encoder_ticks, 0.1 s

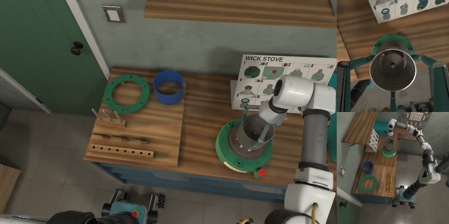R joints 77 82 -68 75 -95 98 -56, 462 -601 1094, 0 0 -100, -67 -74 0, 116, tips 0 -64 199, 56 32 199, -56 33 199. Torso joints 463. Base. Camera 109 -331 1893, 44 10 -89, 14 -99 -4
2925,2978,1271,2896,972,3161,1412,116,0,-64,199,56,32,199,-56,33,199,463,0,0,2048

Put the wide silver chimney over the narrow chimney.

2885,2984,1256,2901,984,3106,1414,101,0,-54,199,40,23,199,-41,24,199,463,0,0,2048
